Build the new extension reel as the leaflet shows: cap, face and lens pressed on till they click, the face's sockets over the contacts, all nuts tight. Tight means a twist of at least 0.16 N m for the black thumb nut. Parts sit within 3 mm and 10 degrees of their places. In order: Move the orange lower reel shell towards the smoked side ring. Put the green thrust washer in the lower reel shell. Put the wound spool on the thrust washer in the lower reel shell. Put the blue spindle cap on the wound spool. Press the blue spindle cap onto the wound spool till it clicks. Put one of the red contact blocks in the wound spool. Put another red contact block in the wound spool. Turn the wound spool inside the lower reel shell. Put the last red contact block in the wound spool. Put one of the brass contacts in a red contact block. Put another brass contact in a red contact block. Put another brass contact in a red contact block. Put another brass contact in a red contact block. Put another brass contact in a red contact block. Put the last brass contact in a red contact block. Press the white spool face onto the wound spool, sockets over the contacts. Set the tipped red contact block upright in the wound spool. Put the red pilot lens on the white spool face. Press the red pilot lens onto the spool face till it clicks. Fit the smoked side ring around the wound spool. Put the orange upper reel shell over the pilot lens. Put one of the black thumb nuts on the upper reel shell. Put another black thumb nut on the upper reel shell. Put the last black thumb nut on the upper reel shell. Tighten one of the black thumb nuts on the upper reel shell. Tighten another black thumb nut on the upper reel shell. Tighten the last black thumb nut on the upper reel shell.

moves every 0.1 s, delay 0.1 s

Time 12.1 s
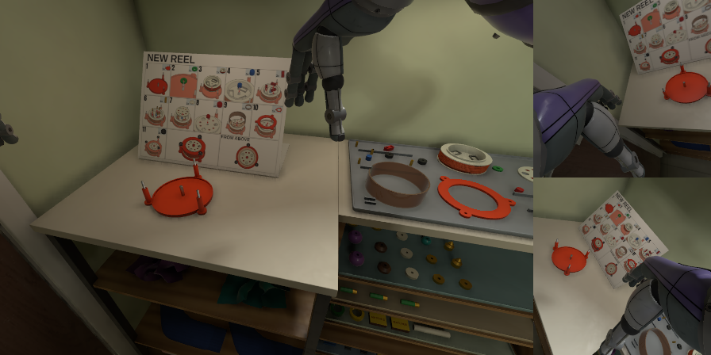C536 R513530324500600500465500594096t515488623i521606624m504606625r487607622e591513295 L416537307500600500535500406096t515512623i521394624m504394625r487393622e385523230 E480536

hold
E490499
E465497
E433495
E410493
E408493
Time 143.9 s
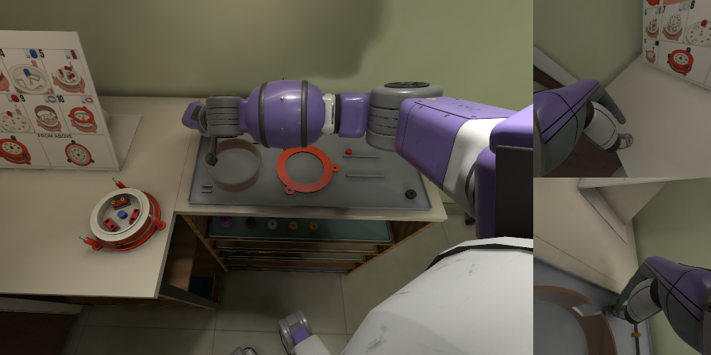C560 R460625357511590542411491544000t515538624i516556625m506544572r490540564e550568314 L366598281500600500596500473009t515471624i515436625m507457574r490460566e382536200 E471560

R499484499m500500497r500500497
R496469495m500500497e501488508
R491459487500501500500m500500497r500501498e497486509
R479464472501503500500e483494505
R469479457500505500500e467506497
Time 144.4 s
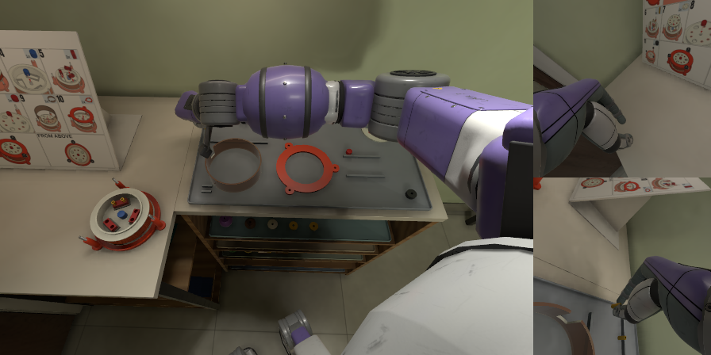C560 R458611353511590542411490545000t515538624i516556625m506544568r490541560e548563317 L366598281500600500596500473009t515471624i515436625m507457574r490460566e382536200 E471560

R462489448500506500500e456513492
R462491448500507500500e452512489
R462492447500506500500e448511485
R462493449500506500500e448509481
R461497447500506500500e446508475
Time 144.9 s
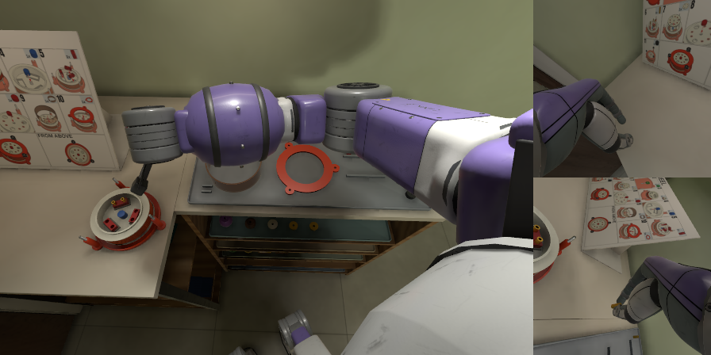C560 R440605328515590541416490554000t515538624i516556625m506544567r490541559e524569311 L366598281500600500596500473009t515471624i515436625m507457574r490460566e382536200 E471560

R461499447500506500500e446506470
R461501447500506499500e446500469
R463503448500506499500e446488473
R466505453501505500500e451483474
R471506461501504501500e462489472
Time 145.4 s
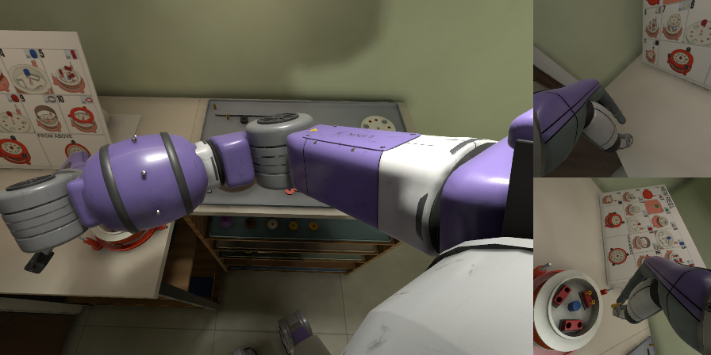C560 R420606301520590539423491563000t515538624i516556625m506544567r490541559e497566296 L366598281500600500596500473009t515471624i515436625m507457574r490460566e382536200 E471560

R483506476
R494502491499501500500
hold
hold
R501508501499500498500
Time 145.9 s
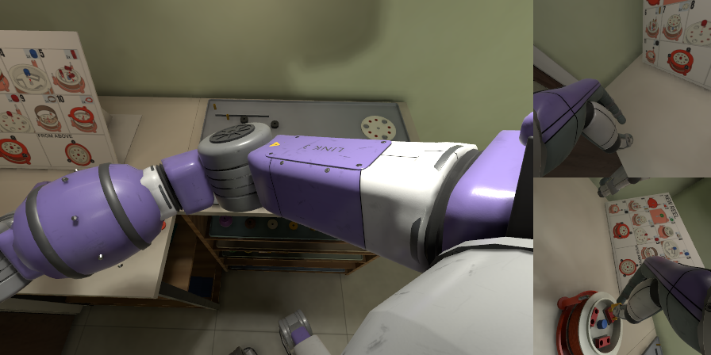C560 R414607292521590538425490565000t515538624i516556625m506544567r490541559e491566291 L366598281500600500596500473009t515471624i515436625m507457574r490460566e382536200 E471560

R501516500499500496500
R501522500
R501521500
R500515500
R500507500
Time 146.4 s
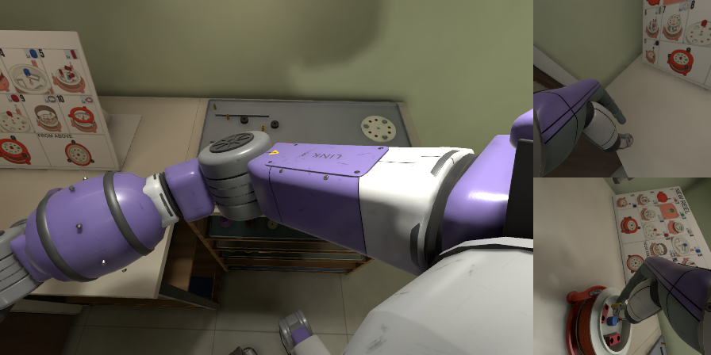C560 R415616292525590537425494565000t515538624i516556625m506544567r490541559e491568288 L366598281500600500596500473009t515471624i515436625m507457574r490460566e382536200 E471560

R500503500
R500503500
R500502500
hold
hold
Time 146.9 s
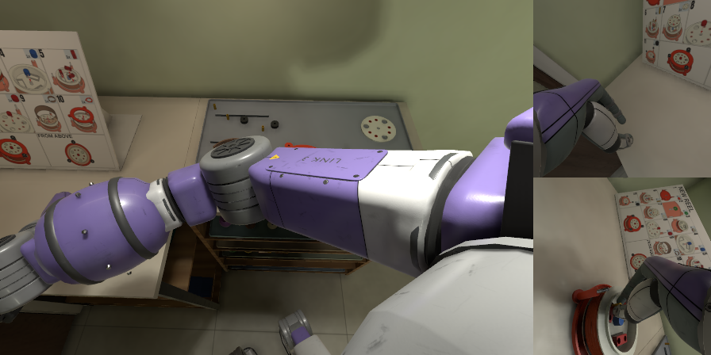C560 R415618292525590537425494565000t515538624i516556625m506544567r490541559e492569288 L366598281500600500596500473009t515471624i515436625m507457574r490460566e382536200 E471560

Rt500503499i500497499
R500501500t499500500i500499500
Rt500499500i500501500
Rt500498500i500502500
Rt501498500i500503500
Rt500498500
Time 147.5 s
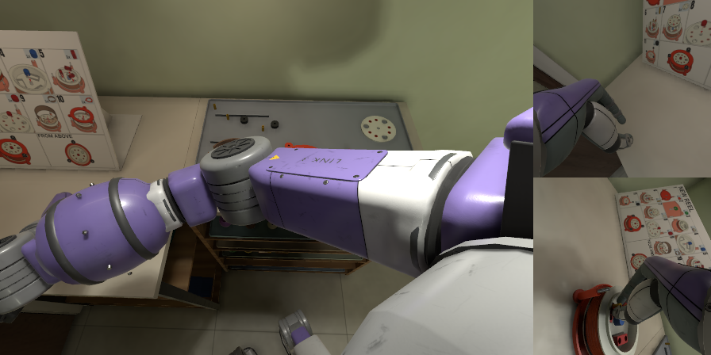C560 R415618292525590537425494565000t515536625i516558625m506544567r490541559e492569288 L366598281500600500596500473009t515471624i515436625m507457574r490460566e382536200 E471560

Rt500497500m500500502r500500502
Rt500498500r500499504
Ri499501500m500500502r500499505
Rm500500502
Rm500500502r500500502
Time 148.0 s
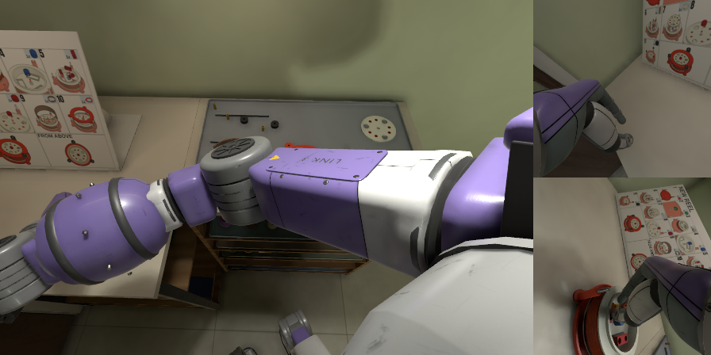C560 R415618292525590537425494565004t515533625i515560626m506544570r490540565e492569288 L366598281500600500596500473009t515471624i515436625m507457574r490460566e382536200 E471560

Rm500500502
Rm500500502r500500501
Rm500500502
Rm500500502
R500495500m500500502
R500486500
R504478507500499500500
R511474520500498500500
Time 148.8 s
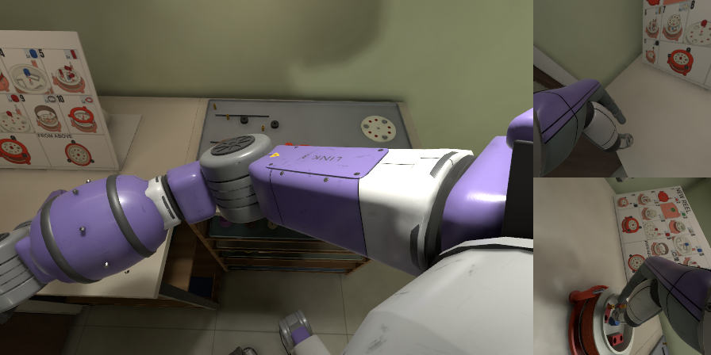C560 R415613293524590537424493565004t515533625i515560626m506544574r490540566e492568290 L366598281500600500596500473009t515471624i515436625m507457574r490460566e382536200 E471560

R519478535500498500500e522488535
R524488546500497500500e530486540
R526496551500496500500e537490538
R528499555500496500500e542493534
R529499554499496501500e543493530
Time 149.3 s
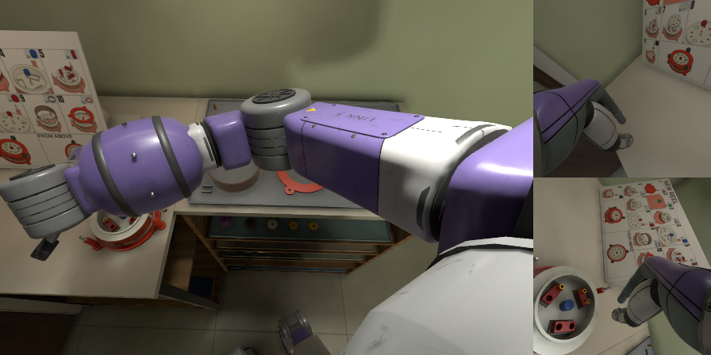C560 R427607316522590539420493560004t515533625i515560626m506544574r490540566e508563308 L366598281500600500596500473009t515471624i515436625m507457574r490460566e382536200 E471560

R528498553500496501500
R529500553500495500500
R528502553500495500500
R528503554500496501500e538490515
R528505553500496501500e535490512
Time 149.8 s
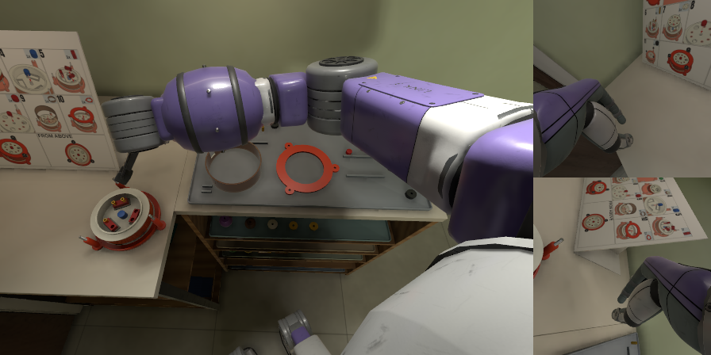C560 R441607343518590540416492554004t515533625i515560626m506544574r490540566e528559318 L366598281500600500596500473009t515471624i515436625m507457574r490460566e382536200 E471560

R528506553500496501500e532490510
R529508553500496501500e529492507
R528508552500496501500e524492505
R529507554500496501500e521491504
R527509551500496501500
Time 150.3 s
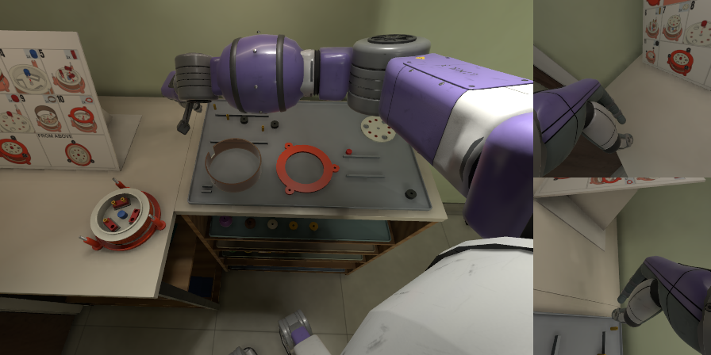C560 R455611370514590541412492548004t515533625i515560626m506544574r490540566e542554322 L366598281500600500596500473009t515471624i515436625m507457574r490460566e382536200 E471560

R523512544500496501500
R516511530500497501500
R508506515
R502501504
hold
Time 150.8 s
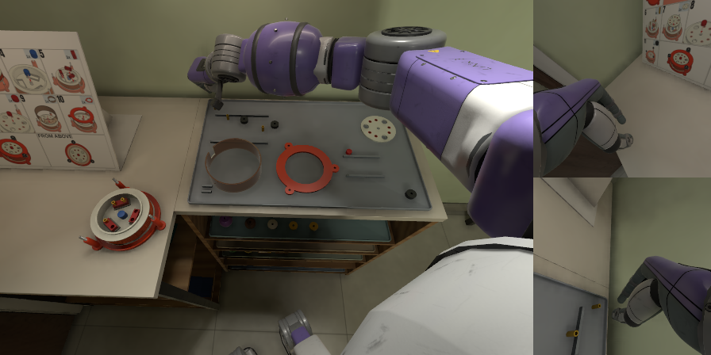C560 R462615384511590542411491544004t515533625i515560626m506544574r490540566e544553323 L366598281500600500596500473009t515471624i515436625m507457574r490460566e382536200 E471560

hold
hold
hold
R500501499
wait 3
R497509498t500498500i500503500
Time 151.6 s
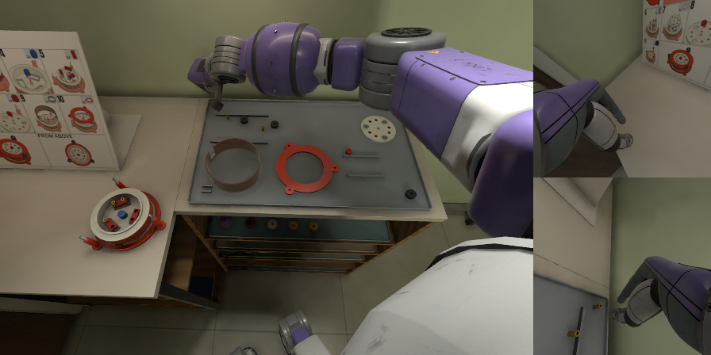C560 R462615383511590542411491544004t515533625i515560626m506544574r490540566e544553322 L366598281500600500596500473009t515471624i515436625m507457574r490460566e382536200 E471560

R495518497
R495520497i500502500
R498515499
R499513499
R500512500
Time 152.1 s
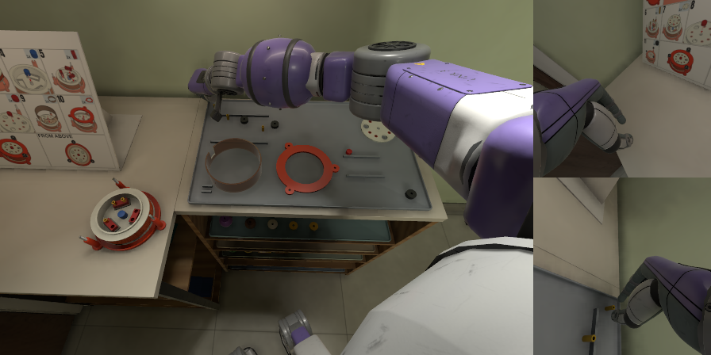C560 R461623382511590541411491544007t515531625i516563625m506544574r490540566e540557320 L366598281500600500596500473009t515471624i515436625m507457574r490460566e382536200 E471560

R500508500
hold
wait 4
R500499501
hold
hold
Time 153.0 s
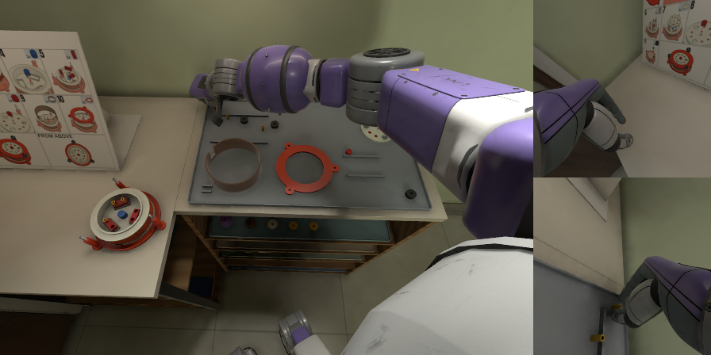C560 R461625382511590542411491544007t515531625i516563625m506544574r490540566e540558320 L366598281500600500596500473009t515471624i515436625m507457574r490460566e382536200 E471560

hold
Rt500506500i500495500
hold
Rt500506500i500495500
Rt500506500i501494500
Rt500505500
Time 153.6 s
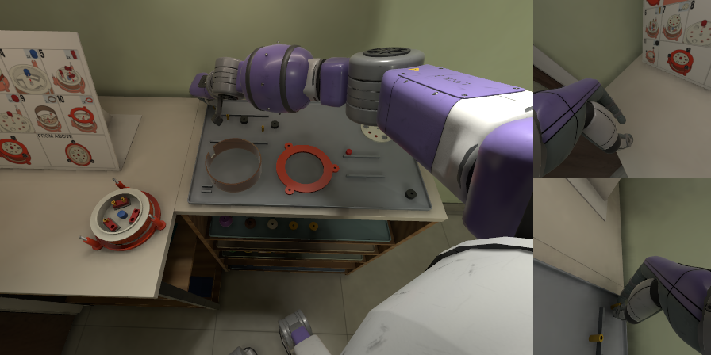C560 R461625382511590542411491544000t515538625i516557626m506544574r490540566e540558320 L366598281500600500596500473009t515471624i515436625m507457574r490460566e382536200 E471560

Rt500503499i500497499
Rt501506497i501494497m500500498r500500498
Rm500500497r500500497
R500496500t501508498i501493498m500500497r500500497
R500490500m500500497r500500497
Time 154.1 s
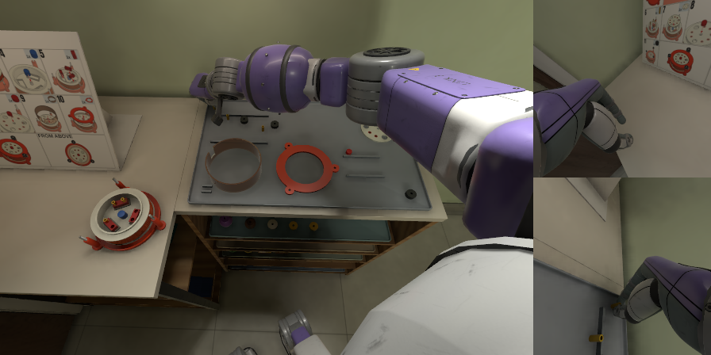C560 R461624382511590542411491544000t515539624i516556625m506544572r490540563e540558320 L366598281500600500596500473009t515471624i515436625m507457574r490460566e382536200 E471560

R499478498m500500497e507488506
R497463493t501508498i501492498m500500497r500501498e511481509
R491460480500498500500m500500497r500501498
R483474461500493500500
R478488448500490499500
